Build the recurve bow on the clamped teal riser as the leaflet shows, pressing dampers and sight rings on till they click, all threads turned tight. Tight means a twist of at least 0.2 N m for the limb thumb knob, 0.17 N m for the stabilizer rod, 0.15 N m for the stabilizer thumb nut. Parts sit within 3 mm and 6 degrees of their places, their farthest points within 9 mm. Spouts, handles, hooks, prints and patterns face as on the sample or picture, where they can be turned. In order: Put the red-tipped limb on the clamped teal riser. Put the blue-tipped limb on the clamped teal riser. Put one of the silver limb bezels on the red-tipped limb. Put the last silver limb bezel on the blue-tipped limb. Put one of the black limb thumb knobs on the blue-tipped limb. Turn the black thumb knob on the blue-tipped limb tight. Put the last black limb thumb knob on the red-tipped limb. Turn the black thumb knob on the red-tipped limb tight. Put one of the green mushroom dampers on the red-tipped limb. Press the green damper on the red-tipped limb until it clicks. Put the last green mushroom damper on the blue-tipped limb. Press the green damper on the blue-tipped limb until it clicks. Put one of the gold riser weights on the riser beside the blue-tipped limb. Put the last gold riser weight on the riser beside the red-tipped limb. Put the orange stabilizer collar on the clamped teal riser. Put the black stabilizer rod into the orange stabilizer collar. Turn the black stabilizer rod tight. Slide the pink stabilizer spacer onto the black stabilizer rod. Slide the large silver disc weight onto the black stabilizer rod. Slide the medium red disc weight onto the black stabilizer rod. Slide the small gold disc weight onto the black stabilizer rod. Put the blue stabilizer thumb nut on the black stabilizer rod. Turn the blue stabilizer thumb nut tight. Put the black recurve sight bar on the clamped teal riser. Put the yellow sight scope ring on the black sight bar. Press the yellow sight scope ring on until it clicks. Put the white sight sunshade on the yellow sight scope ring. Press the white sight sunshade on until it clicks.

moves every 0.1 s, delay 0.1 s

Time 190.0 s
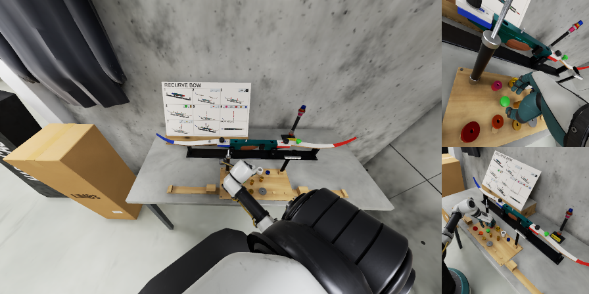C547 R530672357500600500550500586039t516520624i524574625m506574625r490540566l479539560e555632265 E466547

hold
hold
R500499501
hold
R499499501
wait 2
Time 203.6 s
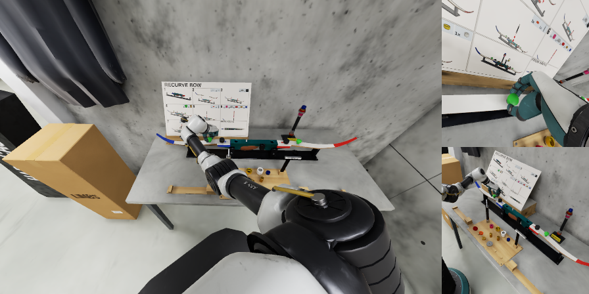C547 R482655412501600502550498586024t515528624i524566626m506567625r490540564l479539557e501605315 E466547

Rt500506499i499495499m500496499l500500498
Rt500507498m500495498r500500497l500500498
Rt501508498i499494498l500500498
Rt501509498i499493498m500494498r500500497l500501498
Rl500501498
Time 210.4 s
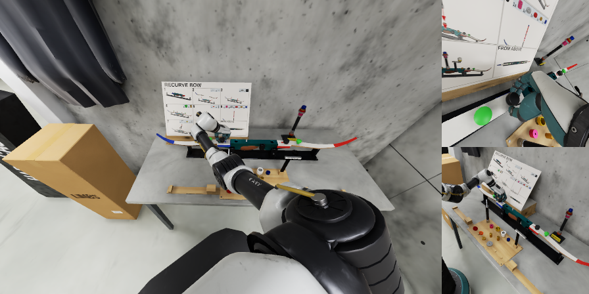C547 R501656411500600500580499560033t510524624i525570625m507573626r490542556l478542551e506604319 E466547

Rr500497504l501498506
R499495499i499499500r500498504
R500489498r500498503l500500503
R505483495t501505501i500495500m500495500r500500504l500500502
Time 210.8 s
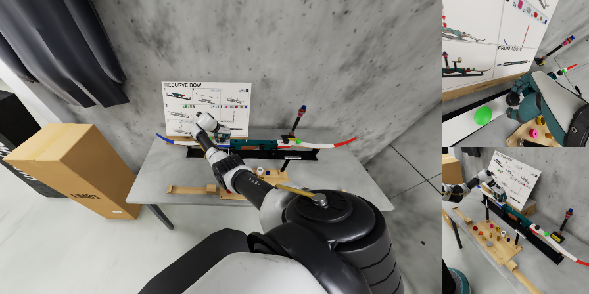C547 R500656412500600500580500560040t514520624i524574625m507574626r490540562l479539557e506604319 E466547

R513478487i500495500
R523482477499499500500t501501500i500499500m500499500r500501502
R533491468499498500500t501507498i499496499m499495498r500501500
R538502461500498500500t500501500i500499500m500499500
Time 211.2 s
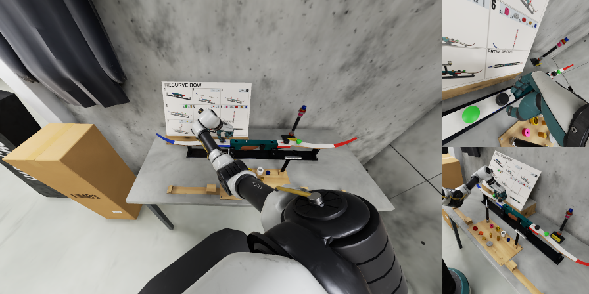C547 R506649407500600500580500560032t515524625i524570625m507570626r490540566l478539559e512610315 E466547

R538508458500498500500m500499500
R536511456500497500500
R534513455499497500500
R532515454499498500500
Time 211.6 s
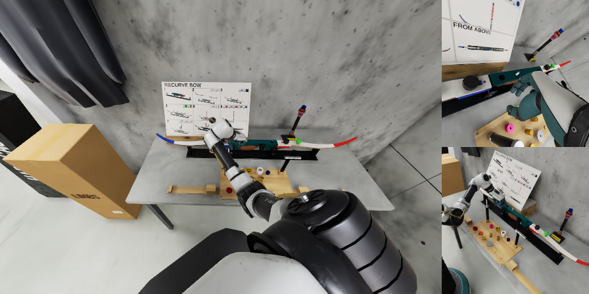C547 R521652391500600500578500563029t515525625i524569625m506569625r490540566l478539559e530624302 E466547

R530515453500498500500
R528516451500498500500
R526516450500498500500
R523518453500498500500
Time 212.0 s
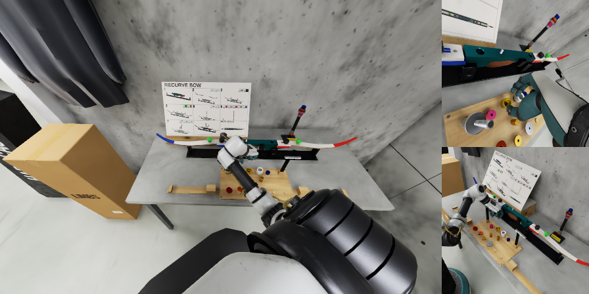C547 R535660369500600500575500566029t515525625i524569625m506569625r490540566l478539559e554630280 E466547

R518519460
R512518471499499500500
R506516485
R501512495
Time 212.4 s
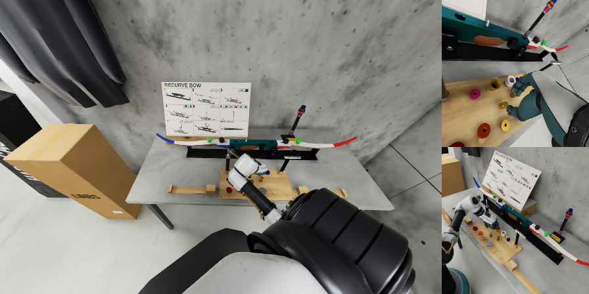C547 R542667355500600500574500568029t515525625i524569625m506569625r490540566l478539559e564629268 E466547

R499506499500500499500
hold
hold
hold
